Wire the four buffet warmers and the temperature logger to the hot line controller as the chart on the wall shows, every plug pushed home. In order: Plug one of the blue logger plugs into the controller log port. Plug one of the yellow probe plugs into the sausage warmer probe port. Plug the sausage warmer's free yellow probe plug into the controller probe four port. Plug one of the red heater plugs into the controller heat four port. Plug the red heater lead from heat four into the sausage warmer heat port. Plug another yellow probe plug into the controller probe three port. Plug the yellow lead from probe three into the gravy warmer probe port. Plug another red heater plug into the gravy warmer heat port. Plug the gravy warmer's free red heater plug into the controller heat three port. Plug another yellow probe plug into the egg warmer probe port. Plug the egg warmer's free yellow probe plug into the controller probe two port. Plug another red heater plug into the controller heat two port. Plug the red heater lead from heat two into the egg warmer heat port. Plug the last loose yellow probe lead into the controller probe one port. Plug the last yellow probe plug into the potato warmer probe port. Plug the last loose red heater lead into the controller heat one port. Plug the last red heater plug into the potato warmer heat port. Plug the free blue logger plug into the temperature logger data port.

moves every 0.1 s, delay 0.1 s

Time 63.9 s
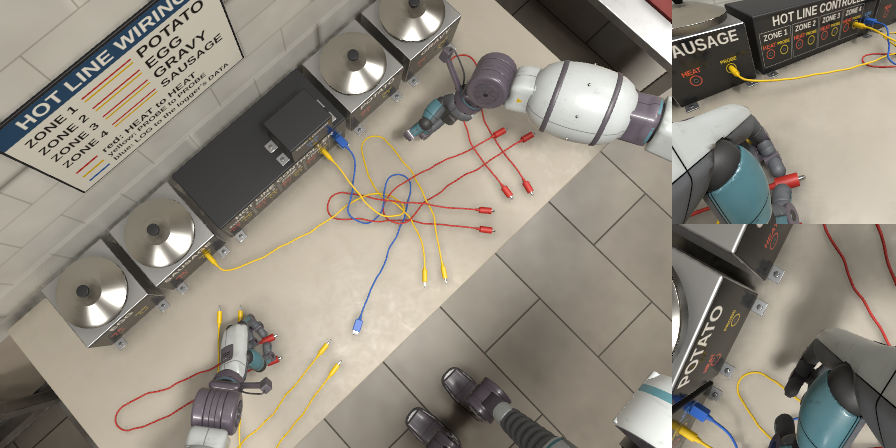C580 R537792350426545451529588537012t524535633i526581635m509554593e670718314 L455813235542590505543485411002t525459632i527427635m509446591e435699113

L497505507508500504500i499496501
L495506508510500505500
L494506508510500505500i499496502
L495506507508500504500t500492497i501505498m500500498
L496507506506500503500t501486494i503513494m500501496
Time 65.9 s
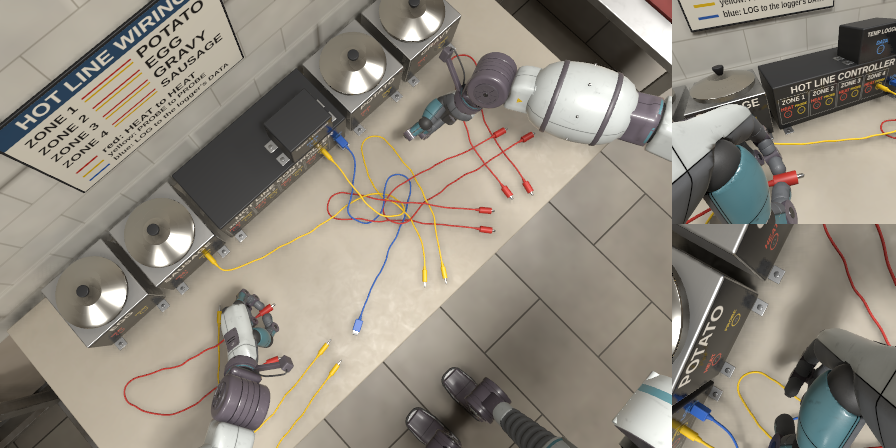C580 R537792350426545451529588537012t524535633i526581635m509554593e670718314 L459785255530592526568499426000t524456632i528426635m509444578e436707111

L523461540496475497500t503485493i502514492e494496556
L525468543496474496500t503484492i503515492e497498567
L525473545496473496500t503483492i503516492
L525482545495472496500i502517491
L525488544496472495500
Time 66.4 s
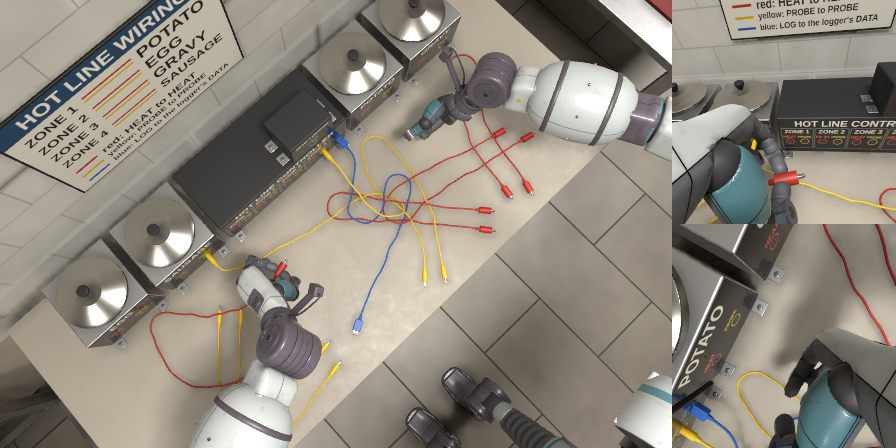C580 R537792350426545451529588538012t524535633i526581635m509554593e670718314 L469770274524591533591490460000t524455633i530427635m509444578e435706135

L525495545497472495500
L525502544497472495500
L526509545498472495500
L525515545498472494500
L525522544499472494500
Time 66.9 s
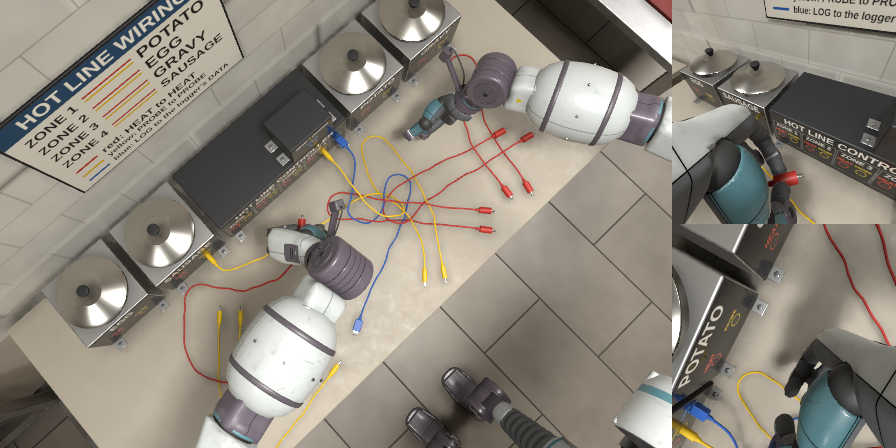C580 R537792350426545451529588538012t524535633i526581635m509554593e670718314 L481769296516591539597479508000t524455633i528427635m509444578e444711172

L524529542500473495500
L523537539501475496500
L521543535501477496500
L518548532501479496500t504483491i502516492
L515550530502481497500
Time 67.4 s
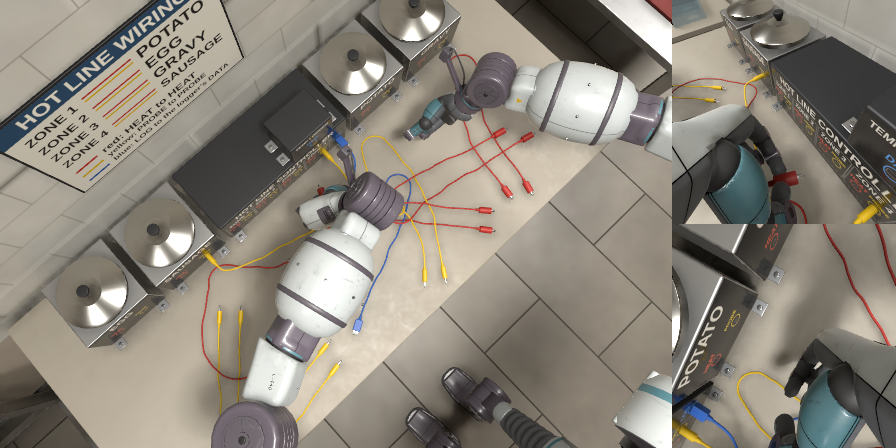C580 R537792350426545451529588537012t524535633i526581635m509554593e670718314 L492786316506590544582470549000t524455633i528427635m509444578e464723200

L509544528502485498500
L502535525502489499500
L496522520502494499500
L494513513
L493504507
